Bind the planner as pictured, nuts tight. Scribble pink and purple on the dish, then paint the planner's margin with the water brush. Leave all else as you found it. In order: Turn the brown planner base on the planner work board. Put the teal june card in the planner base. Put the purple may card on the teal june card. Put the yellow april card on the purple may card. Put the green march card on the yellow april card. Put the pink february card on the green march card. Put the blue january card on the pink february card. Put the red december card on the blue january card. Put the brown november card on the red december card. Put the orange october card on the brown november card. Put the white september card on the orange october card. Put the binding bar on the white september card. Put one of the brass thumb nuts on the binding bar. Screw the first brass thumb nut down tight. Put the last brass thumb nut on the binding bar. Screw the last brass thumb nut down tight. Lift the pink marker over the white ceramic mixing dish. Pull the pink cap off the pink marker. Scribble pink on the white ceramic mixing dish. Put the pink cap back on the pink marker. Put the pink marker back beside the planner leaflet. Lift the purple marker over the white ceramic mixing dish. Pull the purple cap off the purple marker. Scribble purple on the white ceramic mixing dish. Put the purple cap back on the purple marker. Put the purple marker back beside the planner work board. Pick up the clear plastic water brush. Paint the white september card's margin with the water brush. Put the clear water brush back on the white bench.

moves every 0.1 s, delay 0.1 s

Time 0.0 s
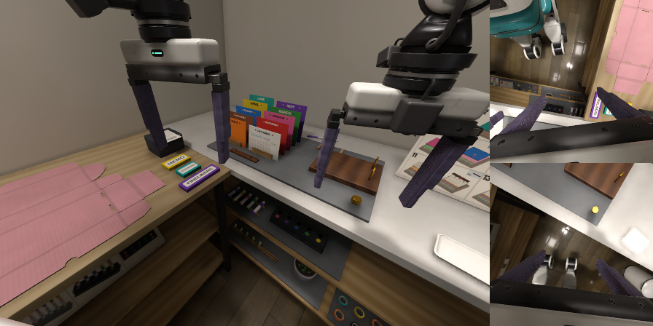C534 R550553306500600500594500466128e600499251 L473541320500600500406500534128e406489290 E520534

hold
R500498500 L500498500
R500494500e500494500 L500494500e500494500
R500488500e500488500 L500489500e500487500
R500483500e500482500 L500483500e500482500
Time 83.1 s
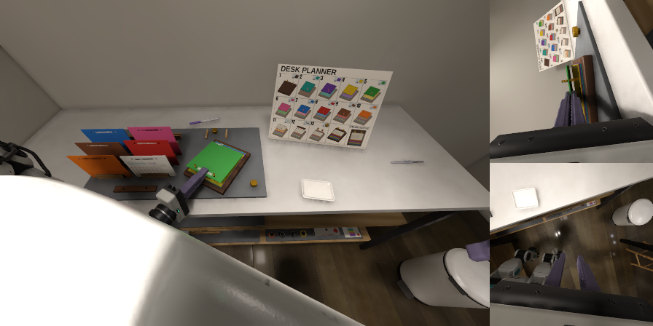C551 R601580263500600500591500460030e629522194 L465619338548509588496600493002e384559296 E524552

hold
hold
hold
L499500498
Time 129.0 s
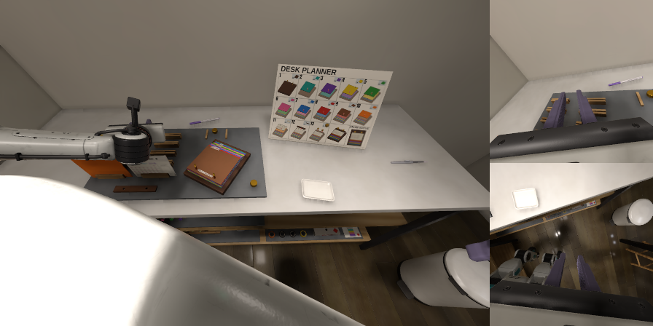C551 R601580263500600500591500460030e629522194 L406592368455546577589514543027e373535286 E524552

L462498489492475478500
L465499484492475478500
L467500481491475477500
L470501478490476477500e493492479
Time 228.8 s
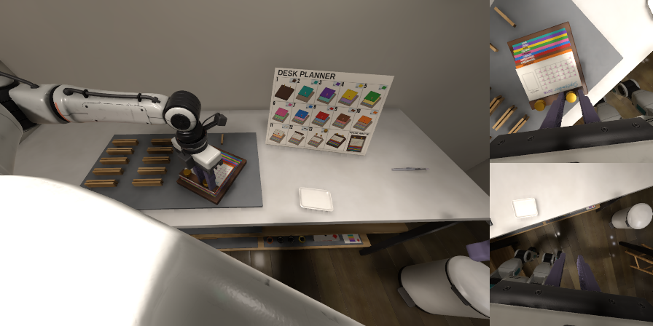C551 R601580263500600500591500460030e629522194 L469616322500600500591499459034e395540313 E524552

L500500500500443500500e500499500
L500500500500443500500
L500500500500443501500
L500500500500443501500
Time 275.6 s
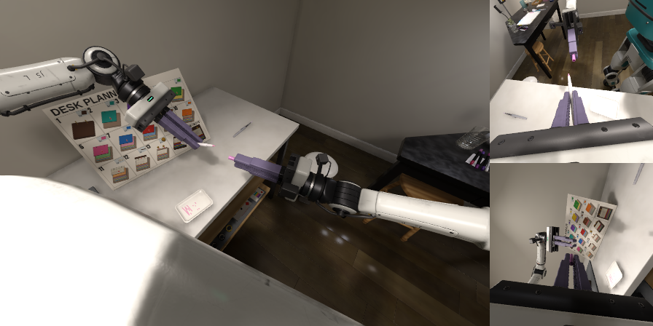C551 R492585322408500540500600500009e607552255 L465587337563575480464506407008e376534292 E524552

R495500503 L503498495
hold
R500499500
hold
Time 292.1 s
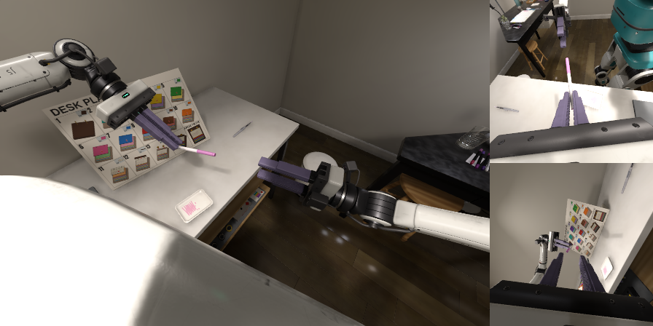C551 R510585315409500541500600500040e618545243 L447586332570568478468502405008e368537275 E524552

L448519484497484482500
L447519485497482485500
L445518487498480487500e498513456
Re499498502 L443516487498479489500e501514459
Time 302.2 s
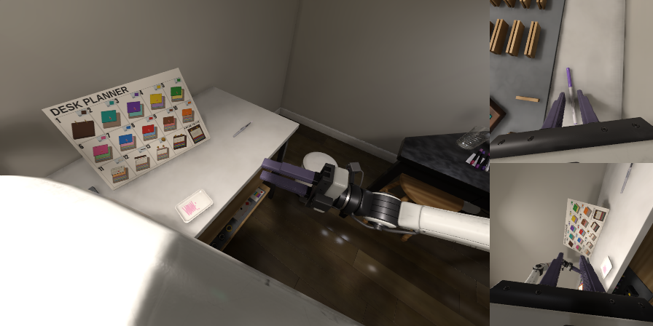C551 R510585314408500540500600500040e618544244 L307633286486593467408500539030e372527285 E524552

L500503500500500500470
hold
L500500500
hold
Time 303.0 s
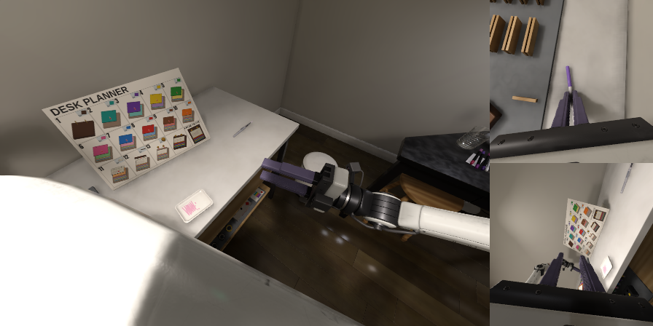C551 R510585314408500540500600500040e617544244 L307634286486593467408500539008e372526285 E524552

L507471497501512498500
L513469494502521496500e509451493
L519475491503529494500
L527479492502532492500
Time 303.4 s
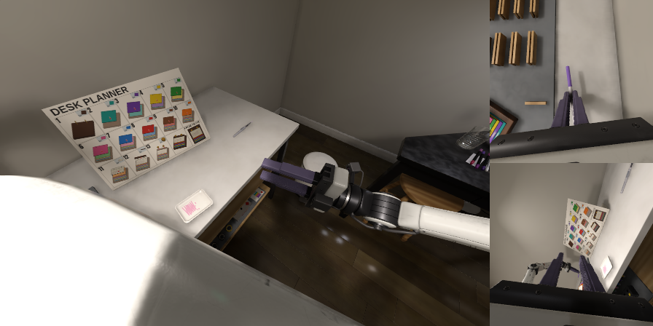C551 R510585314408500540500600500040e617544244 L311623285482595474421502561008e376506282 E524552

L534480495501533490500
L541482499501534488500
L546485502502533486500
L550488506502532485500
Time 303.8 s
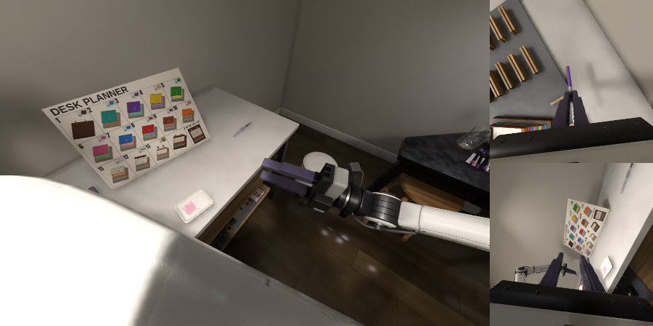C551 R510585314408500540500600500040e617544244 L327614283486598486463508592008e381490270 E524552

L553491510503532484500
L556494514505531483500
L556496517507530483500
L554497519509530483500e491507467
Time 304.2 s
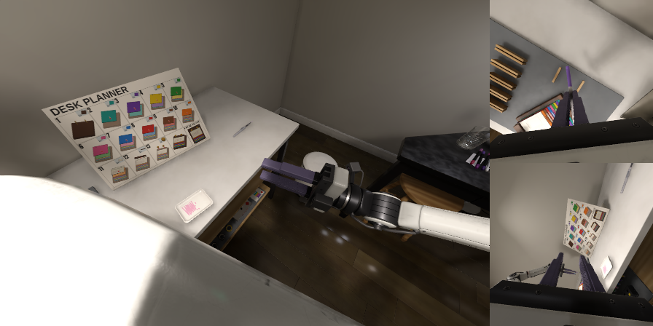C551 R510585314408500540500600500040e617544244 L347610287502600494506506600008e382485261 E524552

L554498521511529483500
L552499521513529484500
L551500522515529485500
L549500523517529486500
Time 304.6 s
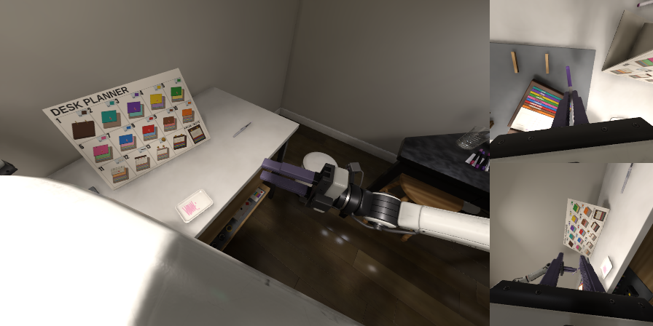C551 R510585314408500540500600500040e617544244 L374610297528596505553480582008e377492246 E524552

L546499523519529488500
L544499522520529490500
L543499522521528491500
L541498522522528492500
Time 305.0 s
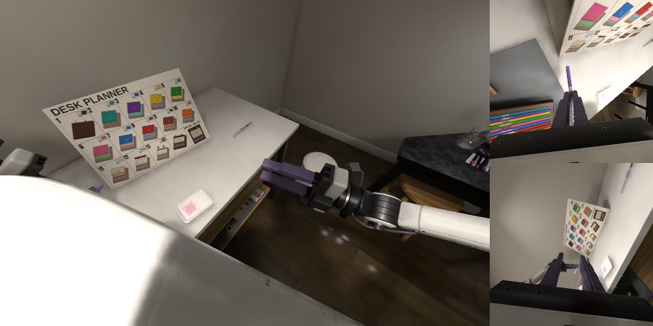C551 R510585314408500540500600500040e617544244 L394609307549586514576450541008e371505240 E524552

L539497522523528493500
L538496521523528495500
L536494521523528496500e492529508
L535493520524529497500e493529511
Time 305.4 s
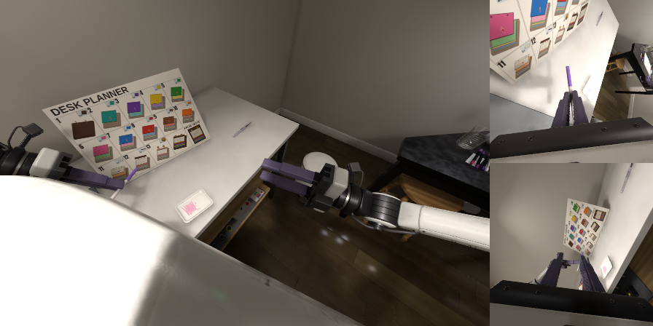C551 R510585314408500540500600500040e617544244 L410608316562576518578438494008e368515241 E524552

L535492519524529499500e494526514
L535490518523528500500e496519519
L535488517523529501500
L535486516522530503500
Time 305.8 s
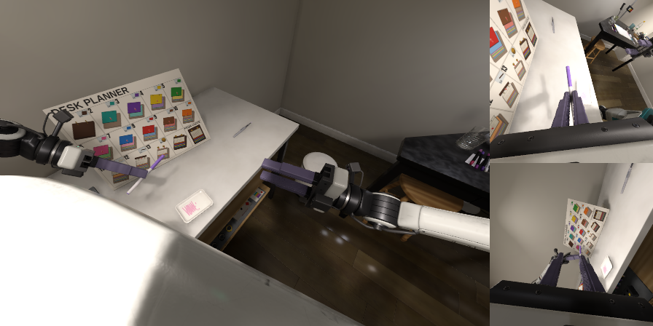C551 R510585314408500540500600500040e617544244 L428604325572568513558452434008e365527251 E524552

L535484514520530504500
L536482512518531506500
L537481510516531509500
L537481508514531512500
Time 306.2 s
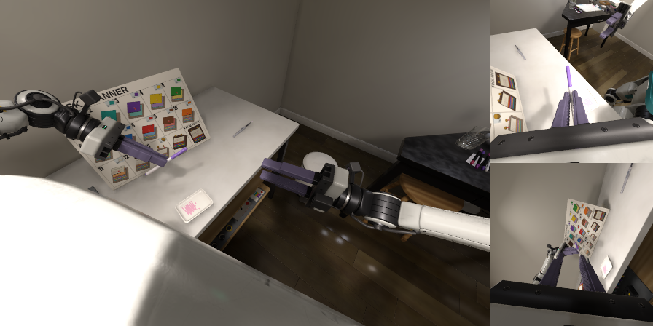C551 R510585314408500540500600500040e618544244 L443596331569572500521480404008e366531268 E524552

L537481506513530514500
L536483504512529516500
R496500502 L534485502510527517500
R474500512 L532488499508521515500
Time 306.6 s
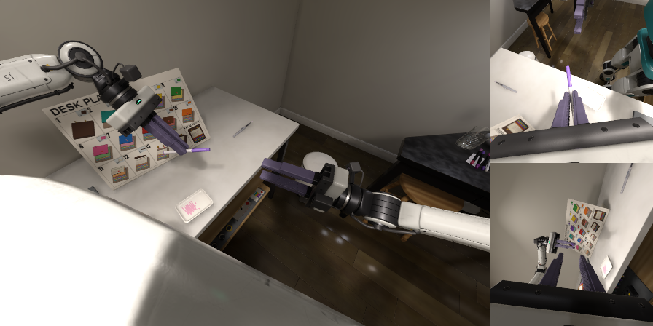C551 R510585314408500540500600500040e618544244 L458589334551585488482497402008e373533286 E524552

R452500521 L528492496505514511500e527498538
R446500523 L516497497502507505500e516497521
R451500522 Le504499506
R458499519
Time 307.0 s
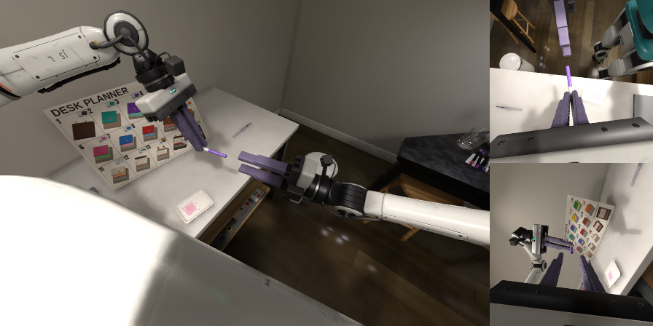C551 R490586323408500540500600500040e604553257 L469586333532594486459500409008e384534303 E524552

R466499515500501500500
R481500509
hold
hold
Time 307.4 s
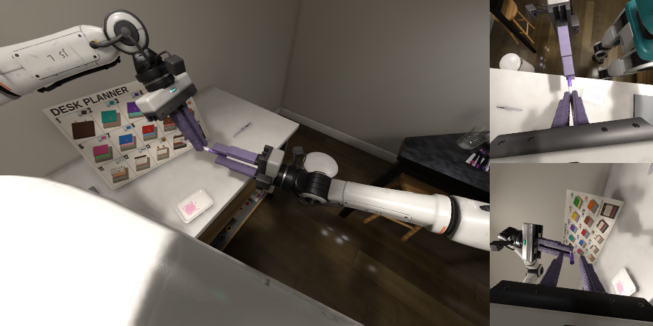C551 R479585328408500540500600500040e598556262 L469585333533593486460500408008e384534303 E524552

hold
hold
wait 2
R500501501
R500502501500500500460
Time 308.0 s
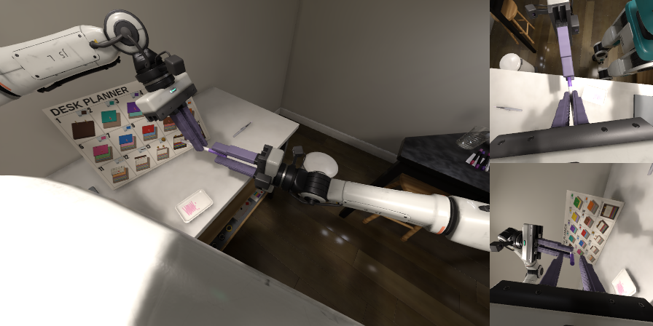C551 R479585328409500540500600500040e598556262 L469585333533593486460500408008e384534303 E524552

hold
R500500500
hold
hold
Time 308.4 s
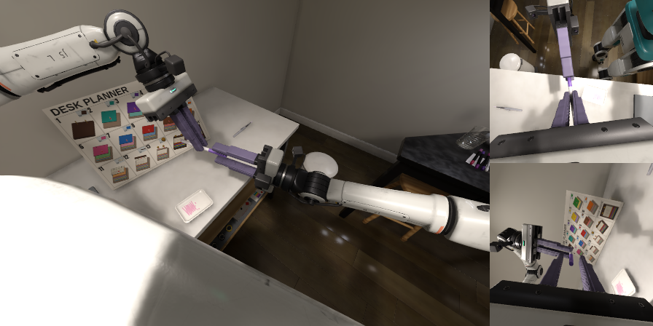C551 R479586328409500540500600500028e597556262 L469585333533593486460500408008e384534303 E524552

hold
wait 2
R501500500
R504500499
R508500497
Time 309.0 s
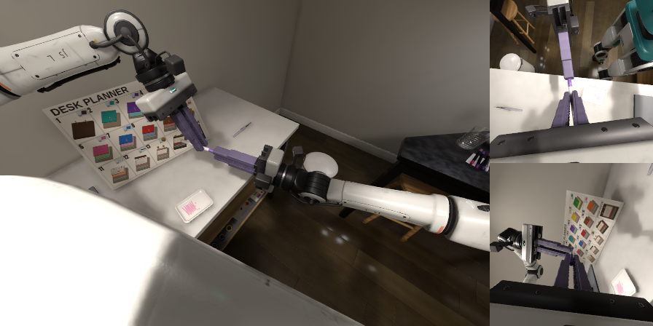C551 R479586328409500540500600500009e598556262 L469585333533593486460500408008e384534303 E524552

R519501492
R531500486
R540500481
R546499479 L500500499499498501500
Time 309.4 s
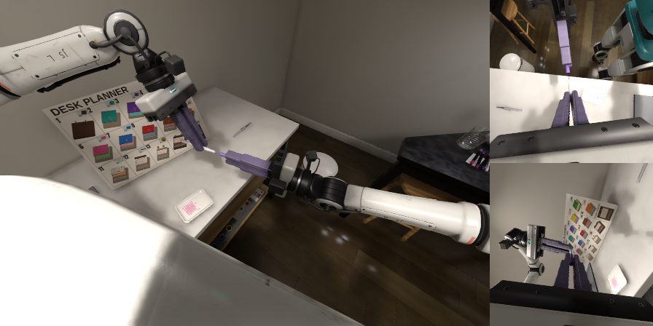C551 R492586323409500541500600500009e607552255 L469585333533593486460500408008e384534303 E524552

R549499477 L499504495489489502500
R546499478 L498508492479480503500
R527499487 L497511491475476504500
R508499496 L497511490475475504500
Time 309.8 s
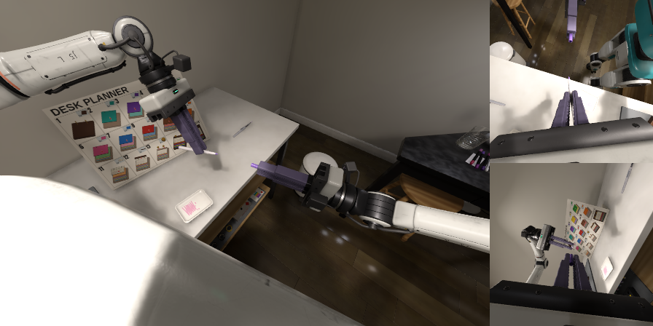C551 R510585315409500541500600500009e617545244 L468588330534589470485474405008e385535305 E524552

L497511489475474504500
L498511490476474504500
L499511490476475504500
L499511490475475504500
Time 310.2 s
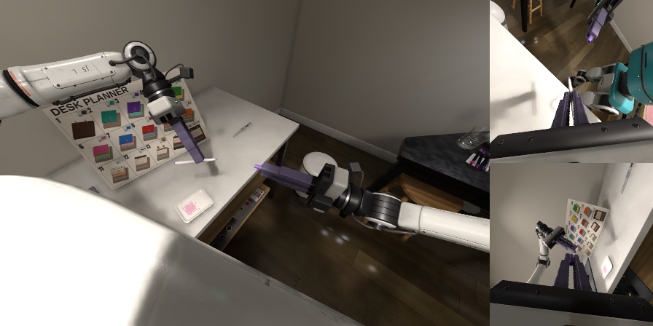C551 R510585314409500540500600500009e618545244 L468593326543578455519444420008e385537304 E524552

L499511489475475505500
L499511490476474505500
L499511490476474505500
L500511490476475505500
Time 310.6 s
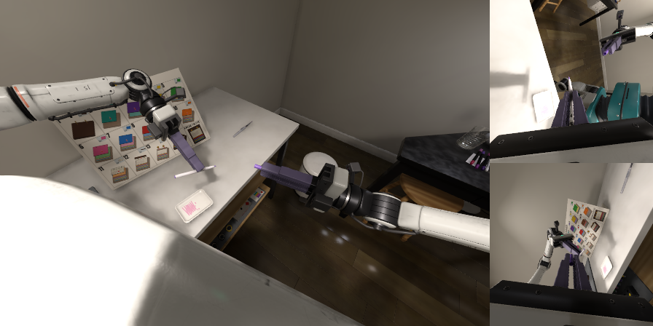C551 R510585314409500540500600500009e618545244 L467598321558563448548422460008e382539300 E524552

L500510491476475505500
L500510492475475505500
L500511492475474506500
L501511492476474506500
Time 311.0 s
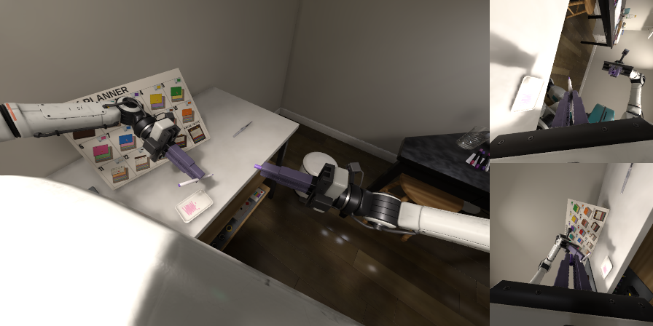C551 R510585314409500540500600500009e618545244 L467602317573548452560421513008e378540295 E524552

L500510493476475506500
L500510494476475506500
L500511495476475506500
L499511495476475506500
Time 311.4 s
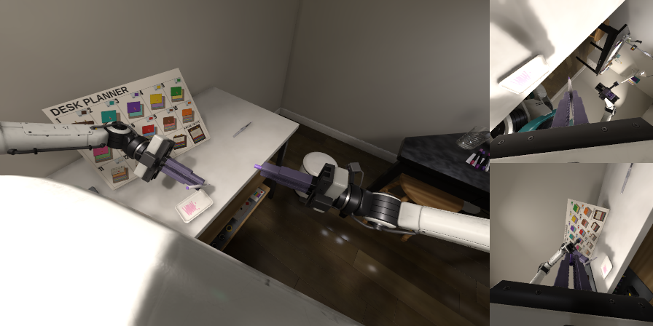C551 R510585314409500540500600500009e618545244 L468608314587540470549445568008e373536286 E524552

L498511496476475506500
L498512497477476506500
L498516497482481505500
L498518498488487504500
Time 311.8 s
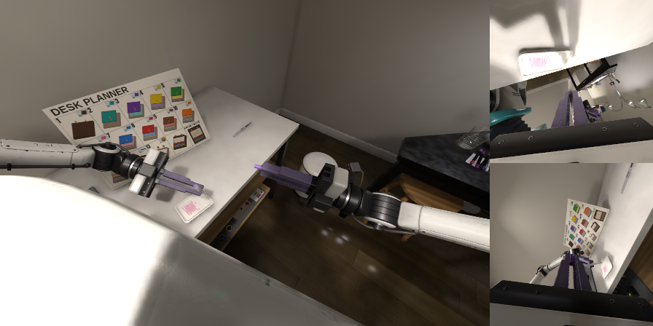C551 R510585315409500540500600500009e618545244 L467614313591540488523477594008e370533281 E524552

L498512499494494502500
hold
hold
L500499500500500500500
hold
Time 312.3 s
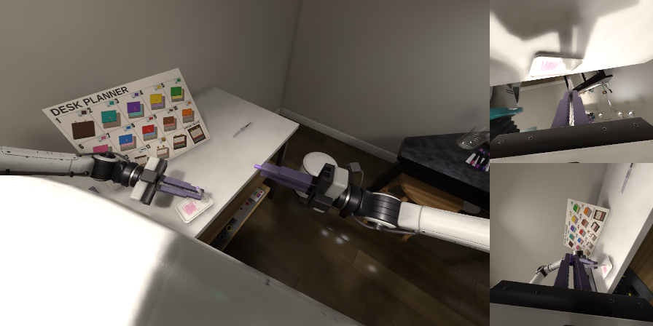C551 R510585314409500540500600500009e618545244 L466616312591541491518482597008e370534281 E524552

L500500501
hold
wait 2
L501508500
L501515500
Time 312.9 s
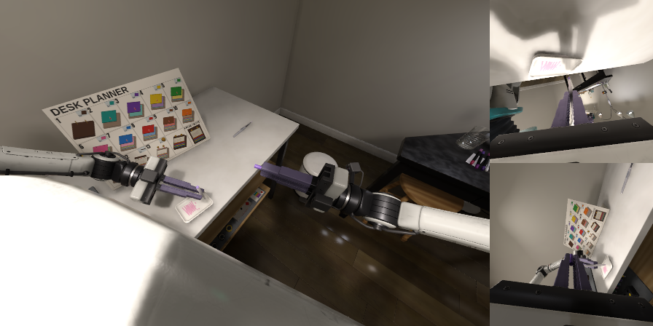C551 R510585315409500540500600500009e618545244 L466617313591541491518482597008e370534282 E524552

L500513499
L499508500
L500504500
hold
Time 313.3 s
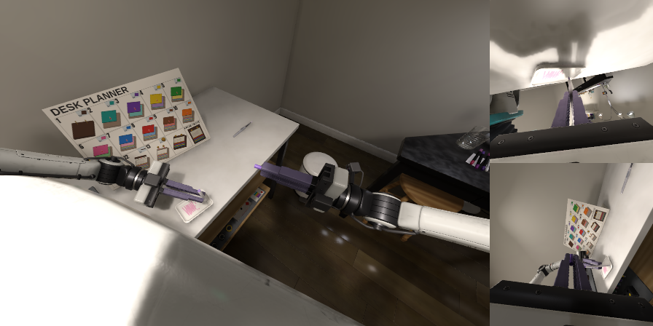C551 R510585315409500540500600500009e618545244 L467622313591540491518482597008e372536284 E524552

hold
L498501492
L496501488
L497501501
L498501516
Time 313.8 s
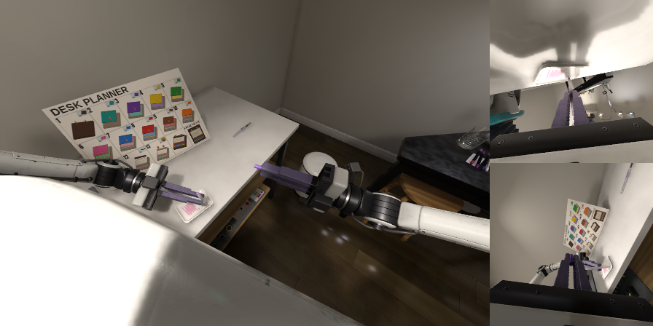C551 R510585315409500540500600500009e618545244 L466622310591540491518482597008e371536284 E524552

L498501510
L497501493
R500500499 L495501482
L496501483
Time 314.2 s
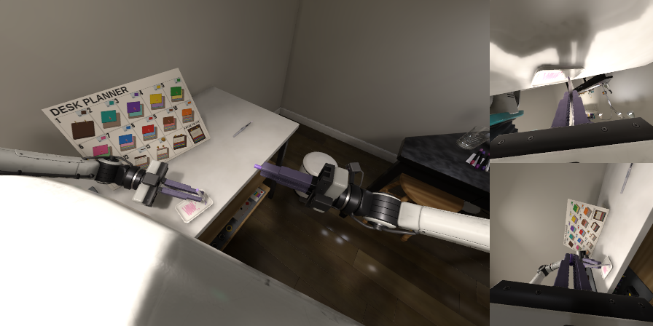C551 R510585314409500540500600500009e617545243 L465622312591540491518482597008e371536284 E524552

L498501498
L500501513
L501501521
L500501520
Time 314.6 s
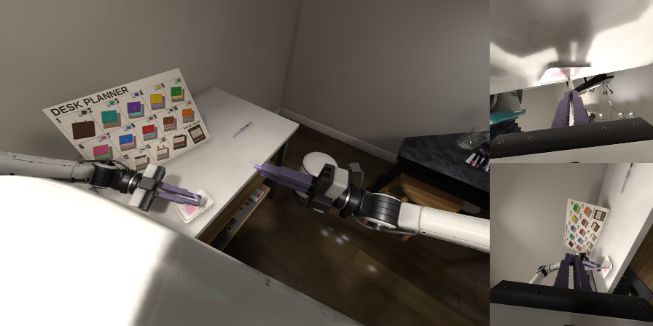C551 R510585314409500540500600500009e618545244 L464622312591541490518483597008e371536284 E524552

L498501504
L496501487
L495501476
L496501477
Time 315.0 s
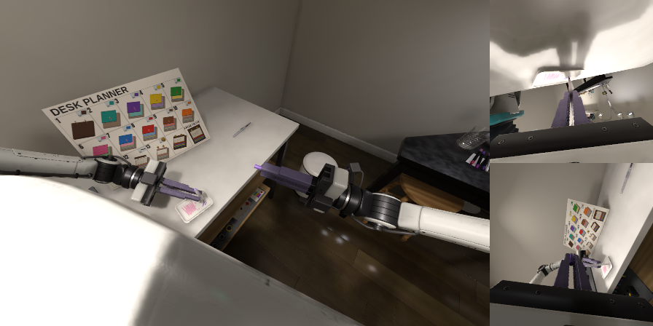C551 R510585314409500540500600500009e618545243 L463622312591540491518482597008e371535283 E524552

L498501496
L500501517
L501501528
L502501526
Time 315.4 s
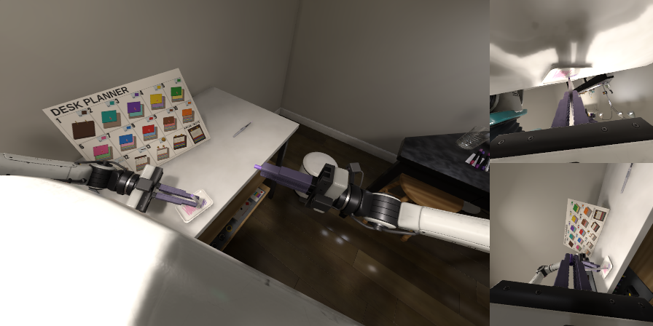C551 R510585314409500540500600500009e618545244 L462622312591540490519483597008e372536284 E524552

L499501506
L496501483
L495501471
L496501473
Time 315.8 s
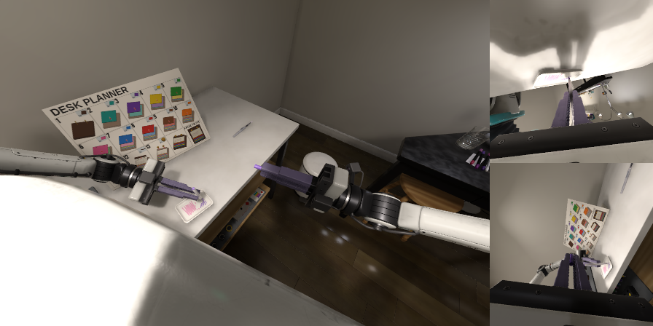C551 R510585314409500540500600500009e618545243 L462622311591540492517481597008e371534282 E524552

L498501492
L500501511
L501501521
L501501524
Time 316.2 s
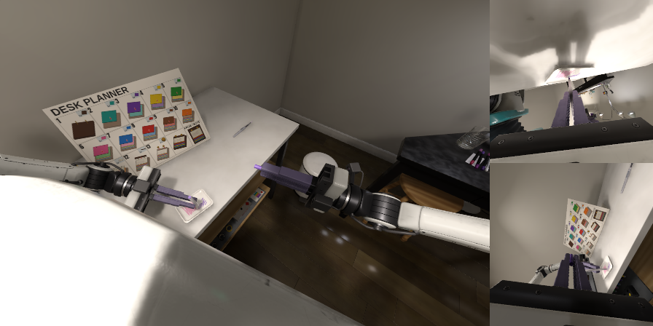C551 R510585314409500540500600500009e618545244 L461622310591540490518483597008e371534283 E524552

L502501524
L500501520
L498501501
L497501485
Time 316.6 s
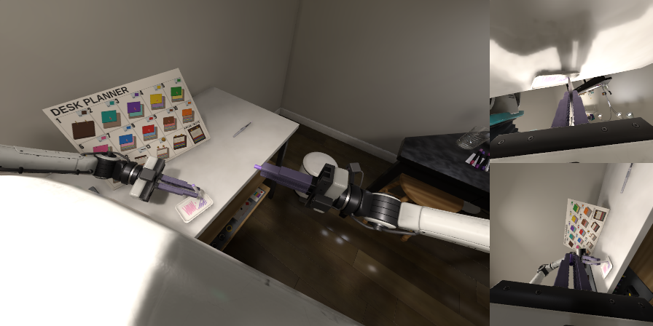C551 R510585314409500540500600500009e618545244 L461622318591541490518483597008e372537285 E524552

L497501484
L499501492
hold
hold
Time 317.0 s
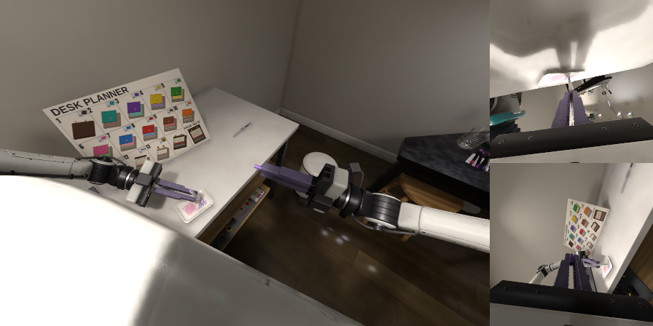C551 R510585314409500540500600500009e618545244 L460622313591541491517482597008e371535283 E524552

L498501487
L497501478
L498501491
L500501510
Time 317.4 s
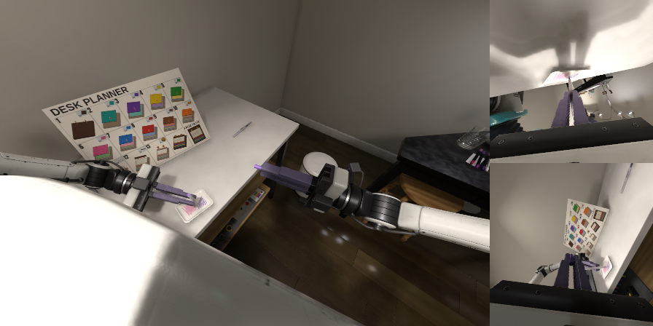C551 R510585314409500540500600500009e618545244 L460622309591540491517482597008e370533281 E524552

L501501520
L501501523
L500501523
L501501519
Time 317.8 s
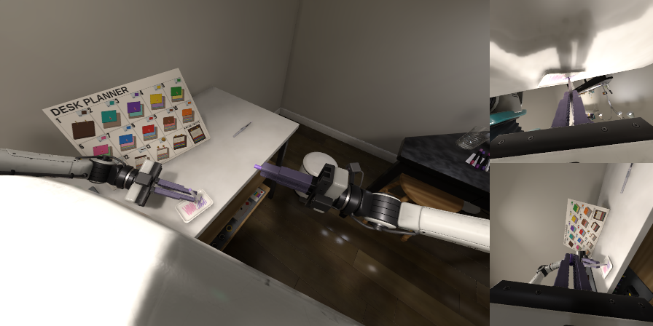C551 R510585314409500540500600500009e618545244 L460622314591540490518483597008e371535284 E524552

L499501502
L497501484
L495501473
L495501474
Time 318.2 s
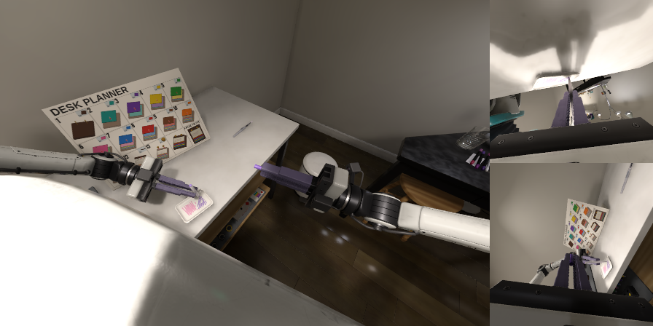C551 R510585314409500540500600500009e618545243 L459622314591540491518482597008e371534282 E524552

L498500493
L500500514
L501501525
L501501522
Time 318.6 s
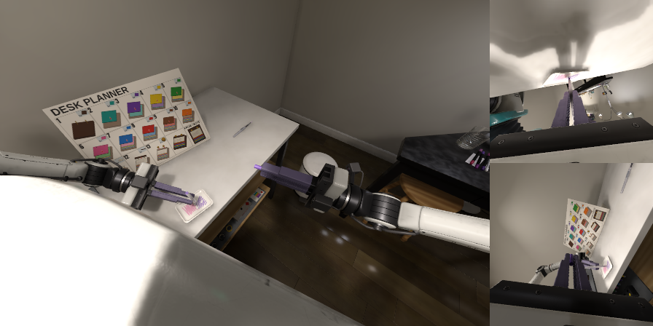C551 R510585314409500540500600500009e618545244 L458622314591541490518482597008e371535283 E524552

L499501506
L497501489
L496501479
L496501480
